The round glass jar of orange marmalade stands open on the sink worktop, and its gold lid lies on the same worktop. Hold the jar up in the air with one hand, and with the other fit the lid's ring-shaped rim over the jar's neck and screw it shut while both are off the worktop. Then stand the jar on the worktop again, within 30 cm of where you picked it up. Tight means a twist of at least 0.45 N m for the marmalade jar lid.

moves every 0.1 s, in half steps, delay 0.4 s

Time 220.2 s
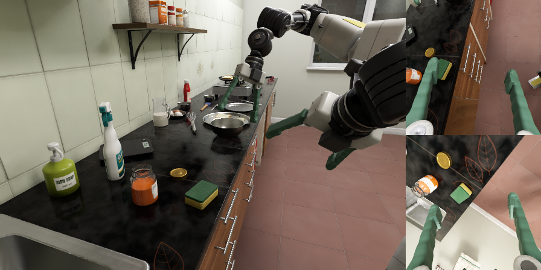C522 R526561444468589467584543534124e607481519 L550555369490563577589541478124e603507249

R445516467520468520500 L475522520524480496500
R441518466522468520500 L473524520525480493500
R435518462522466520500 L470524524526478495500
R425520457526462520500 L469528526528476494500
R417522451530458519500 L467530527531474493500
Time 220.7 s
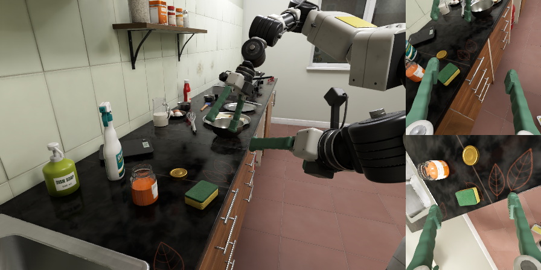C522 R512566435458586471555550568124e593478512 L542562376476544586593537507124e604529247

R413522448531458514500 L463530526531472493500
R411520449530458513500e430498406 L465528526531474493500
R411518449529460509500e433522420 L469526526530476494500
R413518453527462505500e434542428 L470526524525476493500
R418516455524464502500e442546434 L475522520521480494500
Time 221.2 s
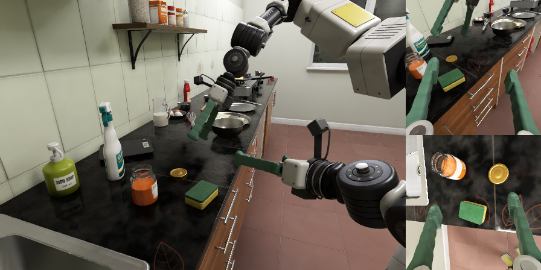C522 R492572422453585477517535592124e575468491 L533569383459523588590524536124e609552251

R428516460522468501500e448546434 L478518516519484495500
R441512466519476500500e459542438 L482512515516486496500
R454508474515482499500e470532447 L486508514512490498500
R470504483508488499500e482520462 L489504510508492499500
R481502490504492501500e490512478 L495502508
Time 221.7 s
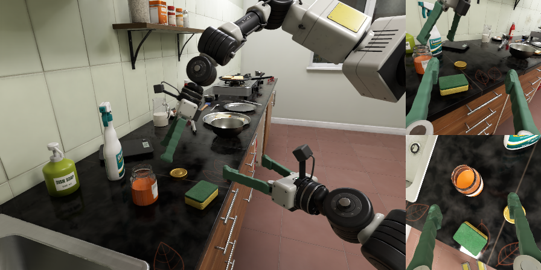C522 R470577410456588482482512598124e556475467 L526576388443507582582508556124e615572262

Re495506491 L497502503502498499500
hold
hold
R500500500
R500500500500500500486
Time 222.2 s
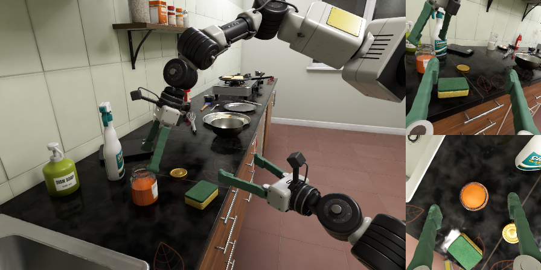C522 R458580403460591485466500594124e548483454 L522578392436500577577500564124e617579270

R501508502e497510503
R499518503e493520505
R494534502e489534504
R489546500
R482556498
R476556492e483550483
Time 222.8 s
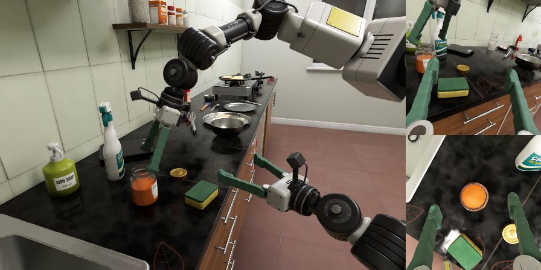C522 R459580403460591485466500594122e548484455 L522578392436500577577500564124e617579270

R478550491e484556485
R483540493e487552494
R490526495e492536496
R494512500e497520499
R499506498e497512499 Le500500500
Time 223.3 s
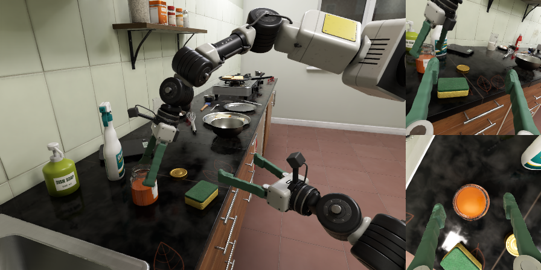C522 R455593403461591485466500594110e544495452 L522578392436500577577500564124e617579270

Re499504503
R503506501
hold
R500502500500500500460
R501502497500500500460
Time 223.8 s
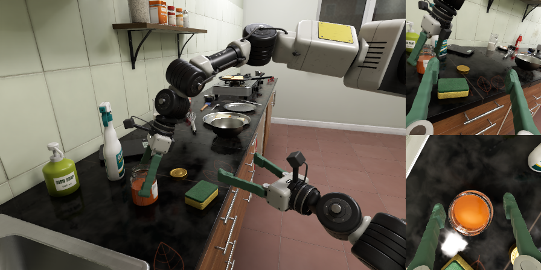C522 R452599402460591485466500594110e542503451 L522578392436500577577500564124e618578271

R501504496500500500460 L500500500
R501504497500500500460
R500502500500500500471
hold
hold
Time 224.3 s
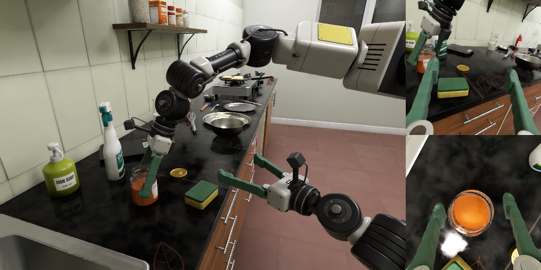C522 R452600402460591485466500594104e542504451 L522578392436500577577500564124e617579270

hold
R500498500
R500488500
R500476500
R499452498500498500500
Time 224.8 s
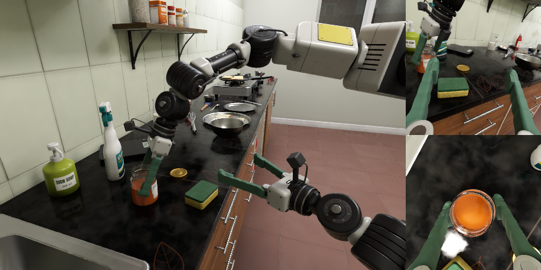C522 R452600401460591485466500594072e542504451 L522578392436500577577500564124e617579270

R506432498500496500500e508466510
R527420499500492500500e515456531
R552426503500488500500e521456552
R576444504500484500500e530458572
R596466506500484500500e533472580
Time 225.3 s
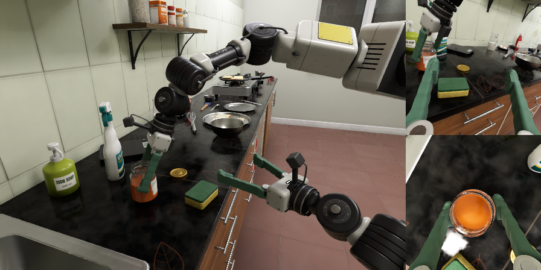C522 R452596401460591485465500594072e543501451 L522578392436500577577500564124e617579270

R605486507499484498500e534482577
R604488505499484498500e533488569
R605492502499482498500 L496500506
R603494503499482498500 L490502514
R596494506499486498500 L480502526
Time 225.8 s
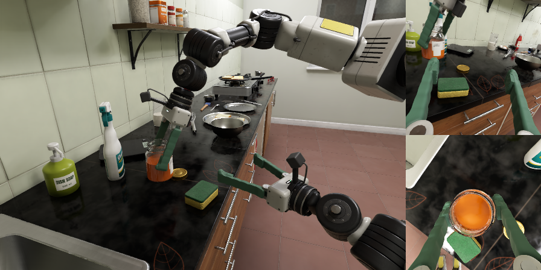C522 R468580402461590481455499589072e549491467 L522578392436500577577500564124e617579270

R585496506501488497500 L469502537
R569496503501488497500e520504533 L461500544
R554496502499490498500 L459500547
R537498502499494498500 L466500542
R523496500 L475500532
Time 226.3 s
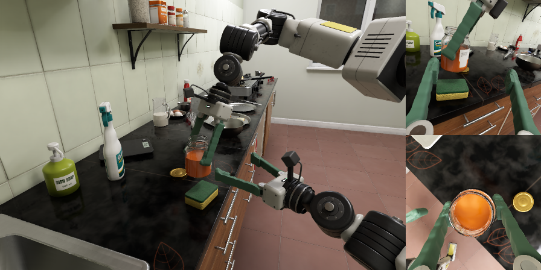C522 R494578403464590476443500582072e559489484 L520578394436500577577500564124e615579274

L483500519
L489500510
L495500504
hold
hold
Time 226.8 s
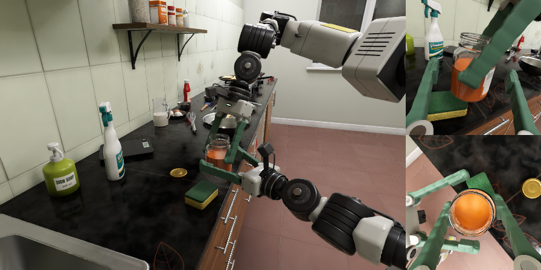C522 R509578404467591473436500577072e563489490 L510579407436500577577500564124e609575288

hold
hold
L503500501500500500460
L503500503500500500460
L503498501500500500460
L501498502500500500460
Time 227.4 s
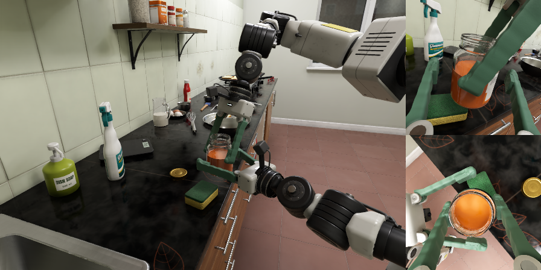C522 R509578404467591473436500577072e563489490 L508579408436500577577500564124e608574291

L500500500500500500462
hold
hold
hold
R500500500500498500530
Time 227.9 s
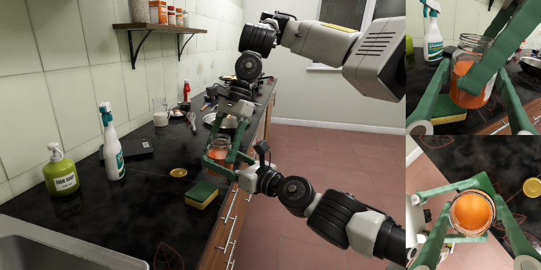C522 R509578404467591473436500577072e563489490 L508579408436500577577500564078e608575291

hold
L503498501
hold
hold
hold
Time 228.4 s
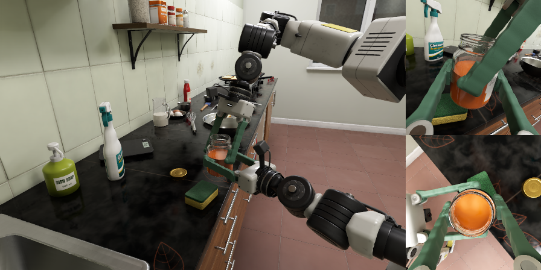C522 R509578404468591473436500577073e563489490 L508579408436500577577500564071e609575291

R503496501
R505486502
R506468504502498499500
R508450505502496499500
R510432509503492497500
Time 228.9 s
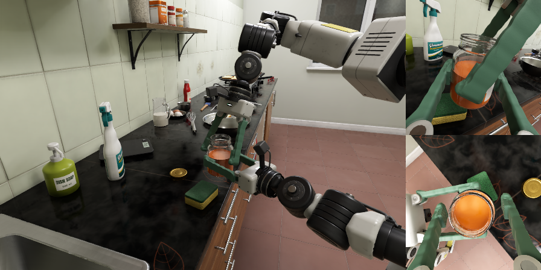C522 R509578404468591473436500577102e563489490 L508579408436500577577500564070e609575291

R511418517505488496500e520470508
R491422529506482494500e514476503
R460446542509474490500
R435478551513468489500
R425510552514464491500
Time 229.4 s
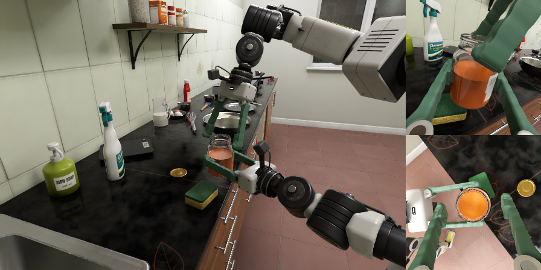C522 R511564406470591473432500574102e566484492 L508579408436500577577500564070e609575291

R430536549514462493500e470478441
R440558545516462492500
R448572538518464496500
R454584532516466496500e455528440
R460590531516466498500e456536442
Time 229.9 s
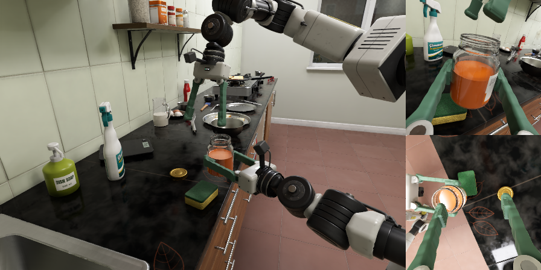C522 R497557418486596475414501551102e565478487 L508579408436500577577500564070e609575291

R462592531516466498500e459538440
R465584526515468501500e464538441
R468576522513470502500e470538447
R473564520513476502500e476538458
R478552516511480500500
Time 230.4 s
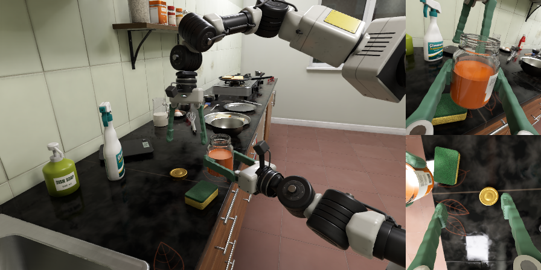C522 R485576428498599486403501522102e553481468 L508579408436500577577500564070e609575291

R483538512507486502500
R490522508503492503500e494524496
R496510506503496501500e494522506
hold
hold
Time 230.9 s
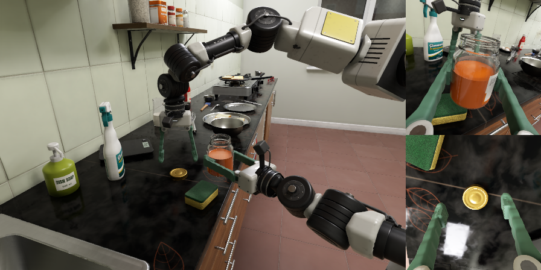C522 R476597434501600499400501495102e545492453 L508579408436500577577500564070e609574291

R501500497
hold
hold
R503506501500500500483
R503514503
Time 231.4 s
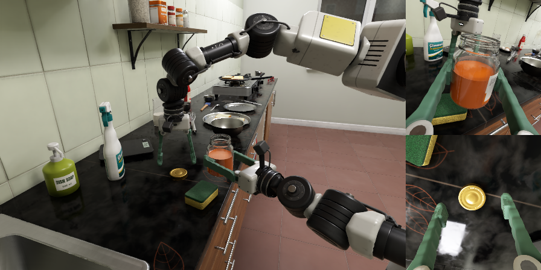C522 R475599435500600500400500492102e544496453 L508579408436500577577500564070e609574291

R503528503
R503538503
R503540503
R501534502
R500524500
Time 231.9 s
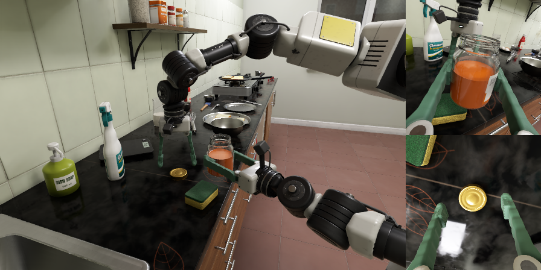C522 R475601435500600500400500492099e544497453 L509579408436500577577500564070e609575291

R500512500
R502506499
hold
hold
R500498500
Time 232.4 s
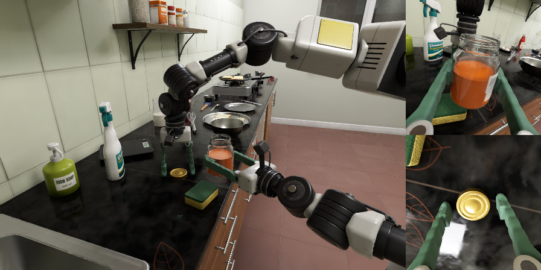C522 R476610436501600500400501492085e543502453 L508579408436500577577500564070e609575291

hold
hold
R500502500500500500465
R500504500
hold
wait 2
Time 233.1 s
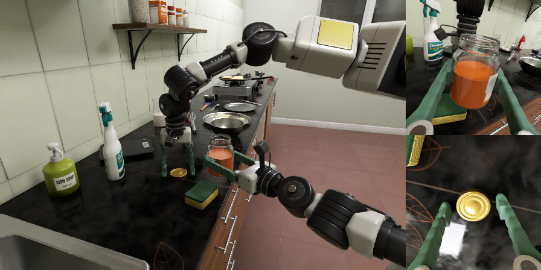C522 R476611436500600500400500492085e543503453 L508579408436500577577500564070e609575291

hold
R502490499500498500500
R502478499500496500500
R500456500500494500500
R500436500500492500500
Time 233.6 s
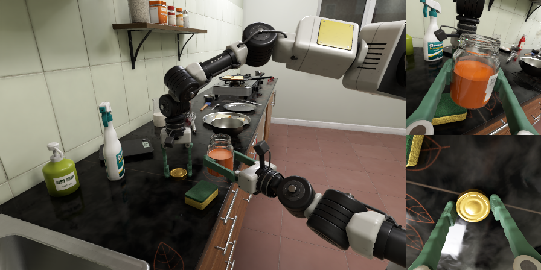C522 R476611436500600500400500492063e543503453 L508579408436500577577500564070e609575291

R507418495500488500500e512454509
R514406491500486500500
R524404483500482500500
R532408471501480497500
R539412467501480497500
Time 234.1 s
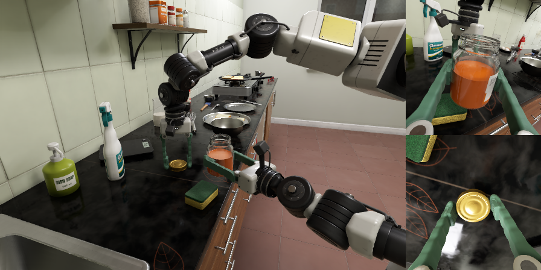C522 R476600436500600500401500486062e544497454 L508579408436500577577500564070e609575291

R541414462500480500500
R546416462499480498500e527446503
R550420461501478497500e525454499
R557438452501478497500
R564458443499478498500
